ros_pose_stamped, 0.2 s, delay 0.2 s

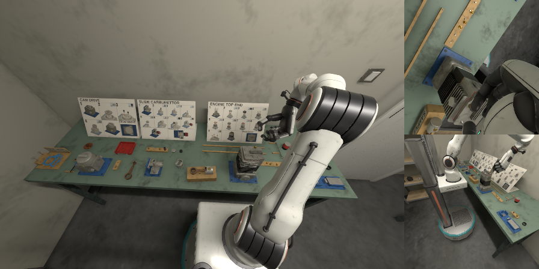R 500 -119 1093, -20 86 -46, -46 -50 -73, 8, tips 24 45 155, 25 88 156, 9 62 105, -14 57 94, -30 55 84. Base. Head 3 49. Camera 19 159 1634, 65 3 -76, 5 -100 0
pose: {position: {x: 0.5004, y: -0.1188, z: 1.0928}, orientation: {x: -0.840, y: 0.157, z: 0.208, w: 0.475}}
gripper: {position: 0.0081}
thumb: {thumb_x: 0.0242, thumb_y: 0.0454, thumb_z: 0.1550}
index: {index_x: 0.0253, index_y: 0.0877, index_z: 0.1563}
middle: {middle_x: 0.0090, middle_y: 0.0619, middle_z: 0.1053}
ring: {ring_x: -0.0139, ring_y: 0.0572, ring_z: 0.0940}
little: {little_x: -0.0300, little_y: 0.0551, little_z: 0.0843}
base: {forward: 0.0000, left: 0.0000, turn_left: 0.000}
head: {pan: 0.053, tilt: 0.863}

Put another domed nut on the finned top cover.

pose: {position: {x: 0.5110, y: -0.1625, z: 1.0470}, orientation: {x: -0.806, y: 0.475, z: 0.178, w: 0.305}}
gripper: {position: 0.0077}
thumb: {thumb_x: 0.0243, thumb_y: 0.0455, thumb_z: 0.1550}
index: {index_x: 0.0252, index_y: 0.0876, index_z: 0.1562}
middle: {middle_x: 0.0089, middle_y: 0.0620, middle_z: 0.1048}
ring: {ring_x: -0.0140, ring_y: 0.0575, ring_z: 0.0936}
little: {little_x: -0.0296, little_y: 0.0551, little_z: 0.0844}
